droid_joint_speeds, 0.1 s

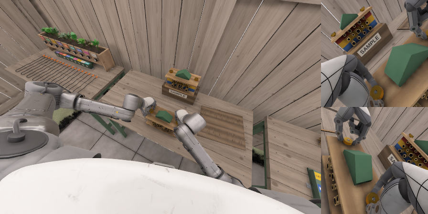R joints 4 13 -46 123 -5 -83 27, 448 -39 127, 0 0 -100, 92 40 0, 10, tips 16 33 134, 18 70 135, 7 49 67, -11 47 60. L joints 45 59 -89 123 9 -51 74, 504 154 126, 0 0 -100, -87 49 0, 16, tips 15 -28 133, 17 -72 135, 7 -47 78, -11 -44 70. Torso joints 904. Base. Camera 123 15 770, 55 11 -83, 19 -98 0

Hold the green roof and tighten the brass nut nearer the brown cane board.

[0.06, 0.01, -0.20, -0.08, -0.38, -0.18, 0.70, 1.00, 0.011, 0.006, -0.001, 0.000, 0.000, 0.000, 0.000, 0.000, 0.000, 0.000, 0.000, 0.000, 0.00, 0.00, 0.00, 0.00, 0.00, 0.00, 0.00, 0.84, 0.000, 0.000, 0.000, 0.000, 0.000, 0.000, 0.000, 0.000, 0.000, 0.000, 0.000, 0.000, 0.000, 0.000, 0.000, 0.00]
